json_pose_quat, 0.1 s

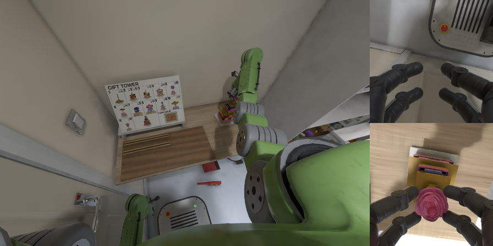R 620 -481 1079, 0 0 -100, 19 -98 0, 28, tips 19 -22 145, 18 22 145, -18 22 146, -18 -21 145. L 196 190 691, 0 0 -100, -98 -20 0, 21, tips 18 18 146, 18 -18 147, -18 -18 147, -18 18 147. Base. Head -14 53. Camera 105 -20 1622, 58 -14 -80, -24 -97 0
{"right": {"position": [0.620, -0.481, 1.079], "rotation": [0.000, 0.995, 0.096, -0.001], "gripper": 0.028, "thumb": [0.019, -0.022, 0.145], "index": [0.018, 0.022, 0.145], "middle": [-0.018, 0.022, 0.146], "ring": [-0.018, -0.021, 0.145]}, "left": {"position": [0.196, 0.190, 0.691], "rotation": [0.002, -0.774, 0.634, 0.001], "gripper": 0.021, "thumb": [0.018, 0.018, 0.146], "index": [0.018, -0.018, 0.147], "middle": [-0.018, -0.018, 0.147], "ring": [-0.018, 0.018, 0.147]}, "base": [0.000, 0.000, 0.000], "head": [-0.242, 0.930]}

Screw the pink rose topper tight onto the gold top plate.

{"right": {"position": [0.620, -0.480, 1.080], "rotation": [0.000, 0.995, 0.098, 0.000], "gripper": 0.030, "thumb": [0.019, -0.023, 0.146], "index": [0.018, 0.024, 0.146], "middle": [-0.018, 0.023, 0.146], "ring": [-0.018, -0.023, 0.145]}, "left": {"rotation": [0.001, -0.774, 0.634, 0.000]}}
